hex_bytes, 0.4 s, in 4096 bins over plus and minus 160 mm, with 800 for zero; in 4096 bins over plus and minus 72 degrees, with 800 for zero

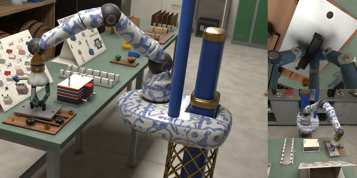R -352 726 1534, 3 100 0, 27 -1 96, 8, tips 0 -20 146, 8 6 142, -2 6 144. Base. Camera 1635, 3 38 93, 100 -8 0

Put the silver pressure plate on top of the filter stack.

7F380B6AD7FD7FF7E4CB280080E7FA80180280F80380380D800800800
